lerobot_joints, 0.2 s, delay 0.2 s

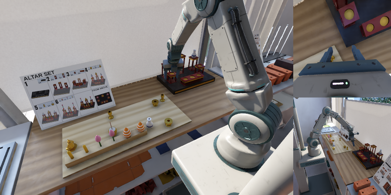R joints -18 27 -25 110 13 31 5, 585 -38 137, 25 -9 -96, -33 -94 0, 63. Torso joints 435. Base. Camera -99 413 587, 74 -30 -60, -41 -91 -6
{"j1.pos": -18.1, "j2.pos": 27.2, "j3.pos": -25.4, "j4.pos": 109.8, "j5.pos": 13.4, "j6.pos": 31.1, "j7.pos": 5.4, "grip.pos": 57, "t1.pos": 435.0, "forward.pos": 0.0, "left.pos": 0.0, "turn_left.pos": 0.0}

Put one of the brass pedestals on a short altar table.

{"j1.pos": -30.4, "j2.pos": 27.3, "j3.pos": -26.3, "j4.pos": 115.8, "j5.pos": 13.5, "j6.pos": 30.1, "j7.pos": 16.0, "grip.pos": 60, "t1.pos": 434.9, "forward.pos": 0.0, "left.pos": 0.0, "turn_left.pos": 0.0}
